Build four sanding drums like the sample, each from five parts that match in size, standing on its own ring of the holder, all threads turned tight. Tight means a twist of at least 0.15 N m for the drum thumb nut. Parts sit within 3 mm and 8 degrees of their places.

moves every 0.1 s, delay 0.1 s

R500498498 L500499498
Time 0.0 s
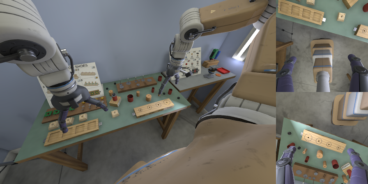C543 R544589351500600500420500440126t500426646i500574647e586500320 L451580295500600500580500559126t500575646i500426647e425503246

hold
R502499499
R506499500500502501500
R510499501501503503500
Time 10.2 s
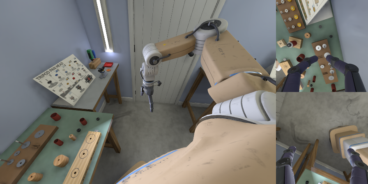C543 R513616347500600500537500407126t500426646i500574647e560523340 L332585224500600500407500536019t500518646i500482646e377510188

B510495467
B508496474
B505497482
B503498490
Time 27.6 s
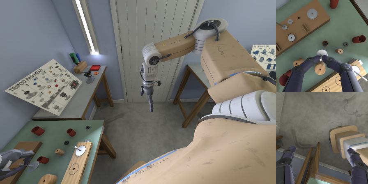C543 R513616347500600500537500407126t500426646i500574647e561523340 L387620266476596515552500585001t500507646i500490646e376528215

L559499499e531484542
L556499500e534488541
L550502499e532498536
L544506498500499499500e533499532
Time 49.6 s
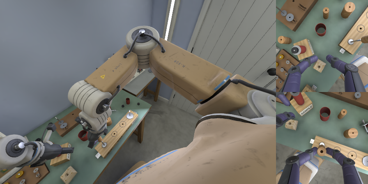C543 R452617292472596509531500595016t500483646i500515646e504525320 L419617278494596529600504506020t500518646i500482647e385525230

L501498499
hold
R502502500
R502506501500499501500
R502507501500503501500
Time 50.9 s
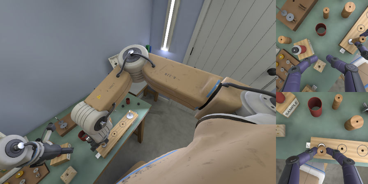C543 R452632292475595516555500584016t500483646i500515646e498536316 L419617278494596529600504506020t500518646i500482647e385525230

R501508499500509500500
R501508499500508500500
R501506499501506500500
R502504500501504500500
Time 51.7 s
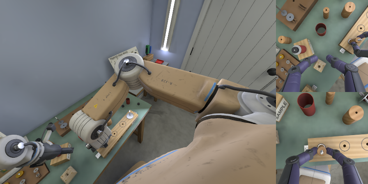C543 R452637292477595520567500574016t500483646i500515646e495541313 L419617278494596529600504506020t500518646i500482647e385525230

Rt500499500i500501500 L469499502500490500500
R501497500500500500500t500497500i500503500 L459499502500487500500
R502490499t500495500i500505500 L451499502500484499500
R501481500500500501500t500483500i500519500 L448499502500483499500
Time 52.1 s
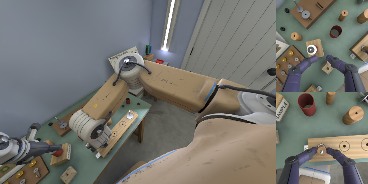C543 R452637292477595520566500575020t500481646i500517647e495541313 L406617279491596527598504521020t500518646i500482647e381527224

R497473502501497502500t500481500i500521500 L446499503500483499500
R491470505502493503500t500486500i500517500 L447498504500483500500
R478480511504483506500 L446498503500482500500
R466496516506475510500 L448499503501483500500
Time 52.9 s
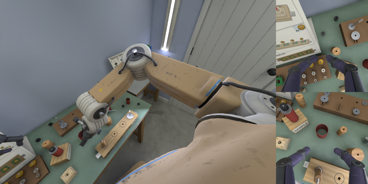C543 R434629300455588515531500595060t500462646i500538647e501537319 L358618282483596520575500566020t500518646i500482647e376531216

R499508500 L492498500
L499498499500499501500
R502499500
hold
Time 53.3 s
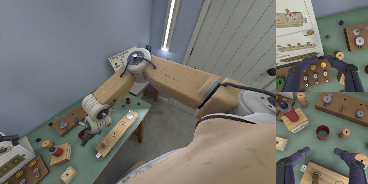C543 R433632301452587514528500596060t500462646i500538647e502540321 L354618282481596520572500569020t500518646i500482647e377531218

hold
hold
B502499496
B509496482
B518492464
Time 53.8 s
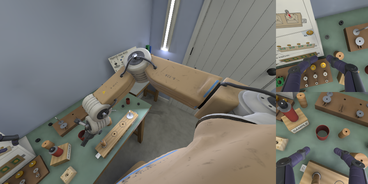C543 R433632301452587514528500596060t500462646i500538647e502540321 L354618282481596520572500569020t500518646i500482647e377531218

B524489451
B526488447
B524489450
B518491462
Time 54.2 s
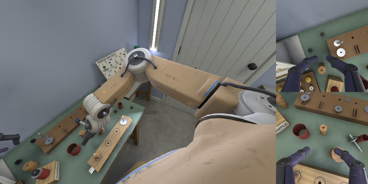C543 R433632302452587514528500596060t500462646i500538647e504540323 L355618283481596520572500569020t500518646i500482647e377532223

B510495480
hold
hold
hold
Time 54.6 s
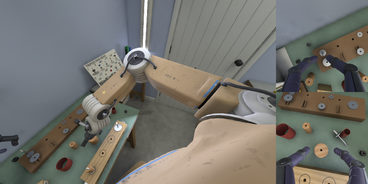C543 R433632300452587513528500596060t500462646i500538647e502540320 L355618281481596520572500569020t500518646i500482647e376531216

hold
hold
hold
hold
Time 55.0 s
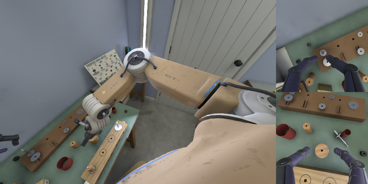C543 R433632301452587514528500596060t500462646i500538647e502540321 L354618282481596520572500569020t500518646i500482647e377531218

hold
hold
R502508500 L503506500
R502518500 L504515501
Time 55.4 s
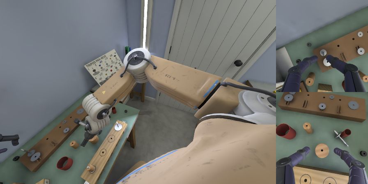C543 R433632301452587514528500596060t500462646i500538647e502540321 L354618282481596520572500569020t500518646i500482647e377531218

R502522500 L504522501
R502523500 L504526501
R502518499 L503525500
R502511499 L503520499
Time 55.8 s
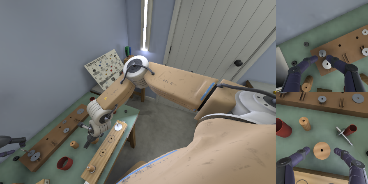C543 R433642301452587514528500596060t500462646i500538647e501547320 L355628282481596520572500569020t500518646i500482647e377537220

R502504500 L503513499
R502500500 L502508499
L501503500
hold
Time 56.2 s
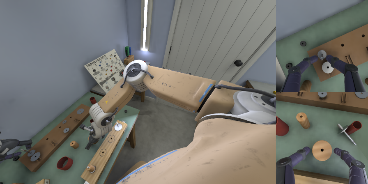C543 R433645301452587514528500596060t500462646i500538647e501550319 L356635282481596520572500569020t500518646i500482647e377541221

hold
L502498499
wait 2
L502498500
L503498500
hold
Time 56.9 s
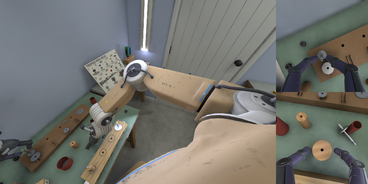C543 R433645301452587514528500596060t500462646i500538647e501550319 L356635283481596520572500569020t500518646i500482647e377542221

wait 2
Rt500505500i500495500 L501498499t500494500i500506500
L500498499500499500500
Rt500505500i500495500 Lt500494500i500506500
R501499500t500505500i500495500 L501498499500501500500t500494500i500506500
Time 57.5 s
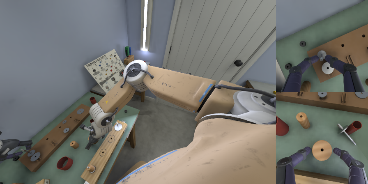C543 R433645301452587514528500596054t500465646i500535647e501550319 L355635283481596520572500570012t500514646i500485647e377542221

Rt500505500i500495500 Lt500494500i500506500
Rt500505500i500495500 Lt500494500i500506500
Rt500505500i500495500 Lt500498499i500503499
R501497500t500501500i500498500 L502497499t500495497i500508496
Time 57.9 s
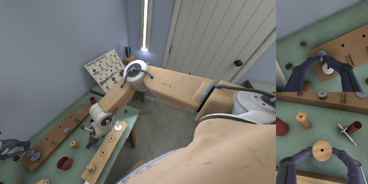C543 R433645301452587514528500596044t500470646i500530647e501550319 L355635283481596520572500569003t500509647i500490648e377542221

R502489500t500504499i500493498 L502489499t500492495i500513493
R505479501500503501500t500507498i500488497 L502479500t500491495i500514493
R513470506500509500500t500509497i500486496 L503473500t500490496
R522463510500516500500 L505471499500501500500t500491496
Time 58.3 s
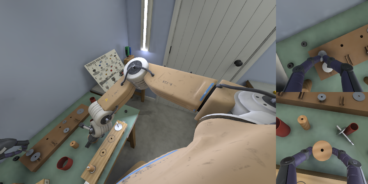C543 R434641301452586514529500596042t500471646i500529647e502547320 L355631283481596520572500569001t500509646i500491647e377539220

R529461513500521500500t500509498i500486497 L513475499500503500500
R534461515500525500500 L524479500500507500500
R539467519500529499500e499470495 L538487499499511500500
R543474520501532499500e496462488 L551494500499515500500
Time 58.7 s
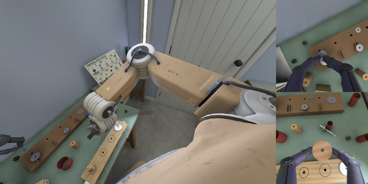C543 R446625307457586527555501583041t500471646i500528646e505536323 L361621283482596522576500565001t500509646i500491647e376533217

R543483519501531499500e495463485 L559497500500518500500
R538490517501527499500e496472486 L560498500500519500500
R530495513501521499500e497483490 L563498500500519499500
R521498509500514499500e499490494 L563499500499519499500
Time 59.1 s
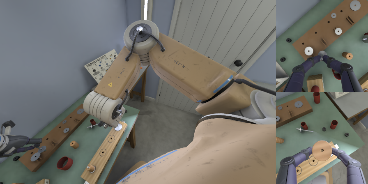C543 R463617316473586542585501552041t500471646i500528647e503521318 L384619283487596525590501544001t500509646i500491647e377530219

R511499504500507499500 L562499500499519499500
R504499501 L562498501500519499500
L561498500500519499500
R502498499 L562498500500519500500
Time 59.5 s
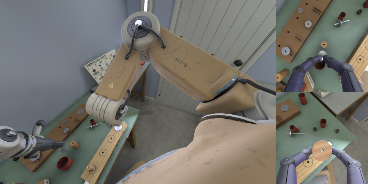C543 R468617318479586546591501541041t500471646i500528647e503518316 L411619283495596527599500517001t500509646i500491647e382530227

L561499500499519500500
L561499500499519499500e529498529
L556501500500517499500
L548504499500515500500
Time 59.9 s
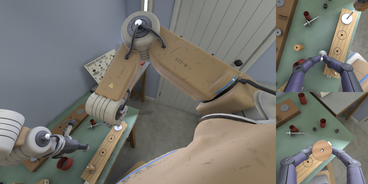C543 R468617318479587546591500541041t500471646i500528647e503518316 L437619283503596527599500488001t500509646i500491647e394529240

L532510499500510500500
L516513500
R500499499 L505509499501501499500
hold
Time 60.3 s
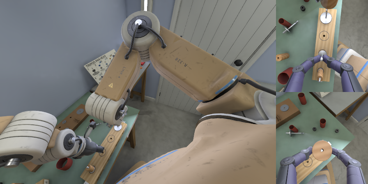C543 R468617318479586546591501541041t500471646i500528647e502518316 L452623283507596526596501473001t500509646i500491647e402532248

hold
hold
hold
hold
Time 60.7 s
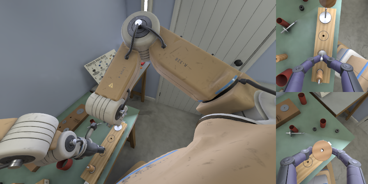C543 R468617318479586546591501541041t500471646i500528647e503518316 L452624283508596527596500473001t500509646i500491647e402533248

L500499499
hold
L500499499
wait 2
R500504498500501500500 L501500499500497501500
R499509497500500501500 L501501499500494501500
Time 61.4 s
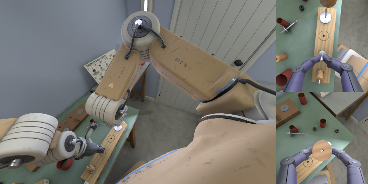C543 R468617318479587546591501541041t500471646i500528647e503518316 L452624283508596527596500473001t500509646i500491647e402533248

R500509498500495501500 L501501498500491501500
R501507499501489500500 L501502498501488502500
R502513499501488500500 L501504499501489502500
R502520499500490500500 L501506499500493501500
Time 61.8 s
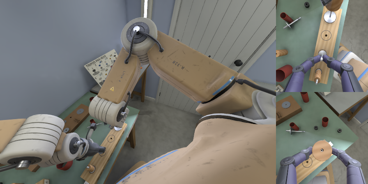C543 R467621318475586544588501548041t500471646i500528647e502522317 L452626283502596528599502486001t500509646i500491647e406534250

R501522500500491500500 L501506499500496501500
R501520499500491500500 L500506499500500501500
R502515499500490501500 L500504498500508500500
R502510499500491501500 L500501498500515500500
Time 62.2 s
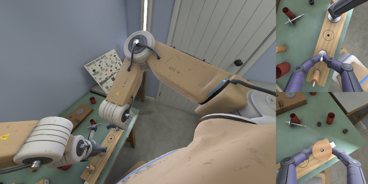C543 R467631318470586540580500560041t500471646i500528647e503530321 L451629283499596528600503492001t500509646i500491647e408536251

R501508498499491500500e515513516 L500500498500518500500
R501507499500491500500e518515517 L500499499500518500500
R501507500500492500500e515513514 L500499500500518500500
R501505499500495500500e511511510 L500500499500517499500
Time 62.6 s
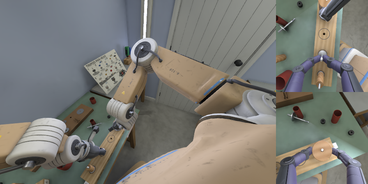C543 R468635318464586536571501570041t500471646i500528647e509535327 L451630282506596527595503468001t500509646i500491647e403536249

R501502499 L499502499
R501500499500499501500 L500505498500500500500
L501507498500495500500
L501507499500495500500
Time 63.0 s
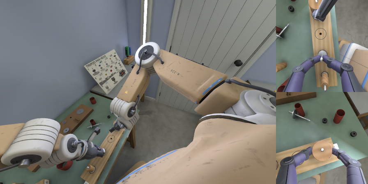C543 R468637318462586534567501574041t500471646i500528647e512538329 L451632282510596526589503455001t500509646i500491647e401538247

L501506500501495500500
R501499498 L501504499501496500500
hold
L501500499500499500500
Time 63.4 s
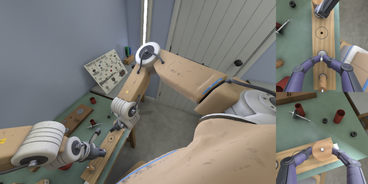C543 R468637318462586534567501574041t500471646i500528647e512538329 L451635282508596527592503462001t500508646i500491647e402540248

hold
hold
Rt500507498i500490498 Lt500494498i500511496
R501499498500499499500t500502499i500497499 Lt500498499i500504499
Rt500499500i500501500 Lt500501500i500499500
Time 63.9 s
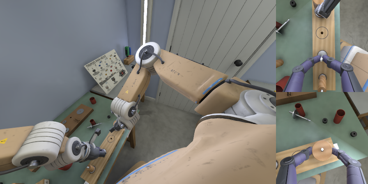C543 R468637318462586534567501574041t500471646i500528647e512538329 L451635282508596527593503462001t500508646i500491647e402540248

R501497499500501500500t500497500i500503500 L500497499t500503500i500497500
R501489499t500495500i500505500 L500489499t500505500i500495500
R500478500t500490500i500509500 L500478499t500518499i500483499
R498467503500502500500t500493500i500507500 L500465499500498501500t500519500i500482500
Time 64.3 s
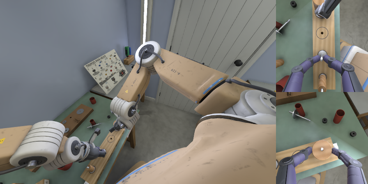C543 R468635318462586534567501574047t500468646i500531647e512537329 L451633282508596527593503463007t500511646i500488647e402539248

R495463509500506500500 L498459500499493501500t500514500i500486500
R488476525500514500500 L489466502497479500500
R482497540500521499500 L480480504495465500500
R479512546500523499500 L474495506495457500500
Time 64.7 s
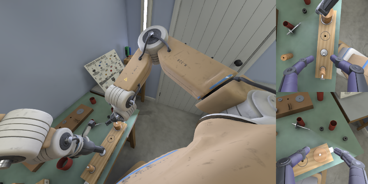C543 R465623324466586537575501566060t500461646i500538647e513527329 L449618283504596526597503477040t500529646i500472647e402528247

R479520546500523500500 L473507507495453499500e509498505
R482521540500521501500 L473513506495453498500e509499505
R485517533501518501500 L473512506496453498500e504506504
R489513525501513500500 L472513506497452497500e500508502
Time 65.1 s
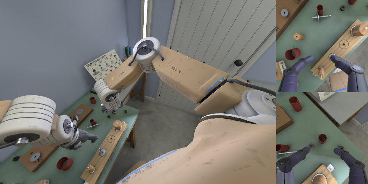C543 R457631343481587545593501538060t500461646i500538647e509535326 L437620286491598516590502543041t500529646i500471647e405526248

R493508516501509500500 L471513506497453496500e498511501
R497503507 L472512506498453495500
L473512505499453495500
L472513505500453496500
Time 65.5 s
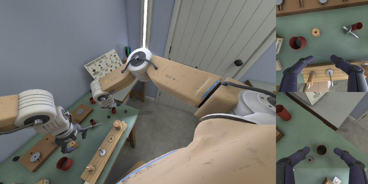C543 R453635352488587548597500524060t500461646i500538647e504541323 L424626289491600503539501592041t500529646i500471647e404531248

R501499499 L472513505501455496500
L475512504502459496500
L478510503502464497500
L484506503502473498500
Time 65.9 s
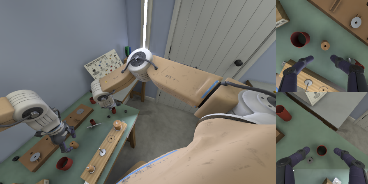C543 R453635352488587548597500524060t500461646i500538647e504541323 L412632291498600499472501596041t500529646i500471647e399540246

L490503502502482499500
L496501500501491500500
hold
L501499499501500500500
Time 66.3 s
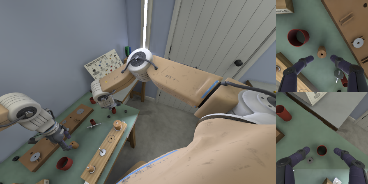C543 R453635352488587548597500524060t500461646i500538647e504541323 L407635293500600500445500583041t500529646i500471647e397543244

hold
hold
hold
hold
L502498498
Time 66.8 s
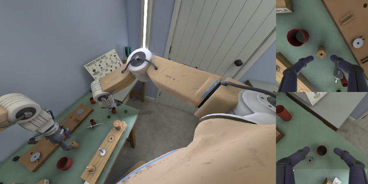C543 R453635352488587548597500524060t500461646i500538647e504541323 L407635293500600501444500583041t500529646i500471647e397543244

hold
hold
hold
R501506499t500505500i500495500 L501506499499500500500
R501513499e498517498 L502514499
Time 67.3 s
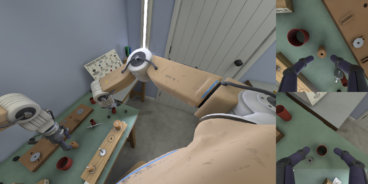C543 R453635352488587548597500524060t500461646i500538647e504541323 L407635293500600501444500583041t500529646i500471647e397543244

R501515499t500505500i500495500e500519499 L502517499500500501500
R501514499t500505500i500495500 L502516499500500501500
R501511499t500502500i500499500 L502512499
R502508499t500504499i500494499 L501509498
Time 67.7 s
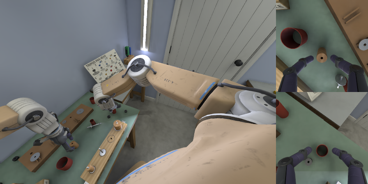C543 R453642352488587548597500524050t500467646i500533647e504547322 L408642293500600500444500583041t500529646i500471647e399548245

Rt500502500i500497500
R501500499t500503500i500495499 L501500499
Rt500499500i500500501
Rt500500501
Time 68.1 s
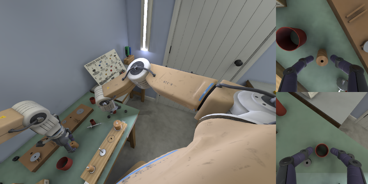C543 R453644352488587548597500524042t500470646i500529646e504549322 L408645293500600500444500583041t500529646i500471647e400549246

Rt500504500i500496500 Lt500495500i500506500
L501499498500499500500
Rt500505500i500494500 Lt500495500
Rt500505500i500495500 Lt500495500i500506500
Rt500505500i500495500 L501498499t500495500i500506500
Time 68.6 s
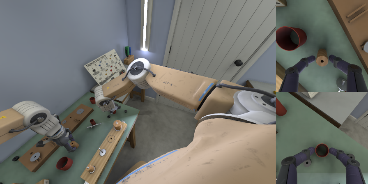C543 R453644352488587548597500524034t500474646i500525646e504549322 L408645293500600500444500583032t500525646i500476647e400550246

Rt500505500i500495500 Lt500495500
Rt500502499i500497499 L501498499500501500500t500499500i500501500
Rt500504498i500492497 Lt500497499i500506498
R501497499t500508497i500487495 L501497498t500494498i500511496
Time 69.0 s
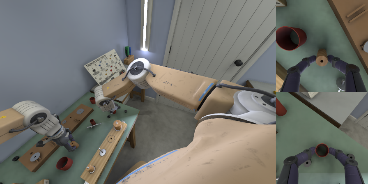C543 R453644352488587548597500524029t500477646i500523647e504549322 L408645293500600500444500583025t500521646i500479647e400550246

R501488498i500487495 L503488498t500491497i500515495
R503478497500498500500t500509497i500488496 L508478497i500513495
R507471490500493500500 L522473494500502500500t500490497i500513496
R511467482500487500500 L536470491500504500500e504475502
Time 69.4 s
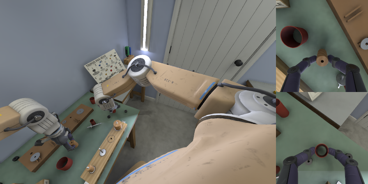C543 R453641351487587548597501524027t500477646i500521646e505546323 L409641293500600500444500583023t500521646i500481646e399547245

R519467471500477500500 L546468489500505500500e510467507
R525469461500469500500 L551466487499506500500e516468509
R528471455500466499500 L553466487499506500500e522468510
R526472455499465499500 L552467488499506500500e523471509
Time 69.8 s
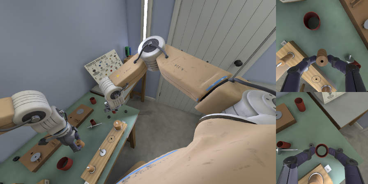C543 R460626339472586542584501554026t500478646i500521646e516532331 L427627288499600500451499587023t500520646i500481647e402535247

R523475460499468499500 L547471489499505499500e524475508
R519479465499473499500 L541478490499504499500e524479507
R514483473499480500500 L528492492499503499500
R509488481500486500500 L516504494500502499500
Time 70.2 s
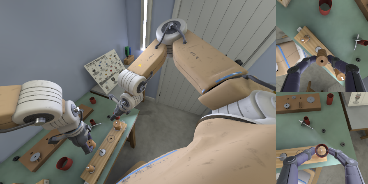C543 R469616322456586525550500587026t500478646i500521646e529522336 L447615284499600500457499590023t500520646i500481647e411523251

R504494490500493499500 L506506497500501499500
L501502498
hold
hold
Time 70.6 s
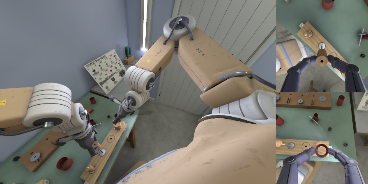C543 R472613317453586519539500592026t500478646i500521646e533520337 L451617283500600500459500591023t500520646i500481647e414524252

hold
hold
R499499498
R499499497 L499499498
hold
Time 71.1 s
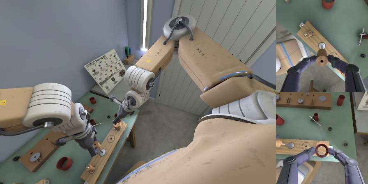C543 R471613317454587519539500592026t500478646i500521646e534520337 L451617283500600500459500591023t500520646i500481647e414524252

L499499499
hold
L500499498
L500502498500500501500
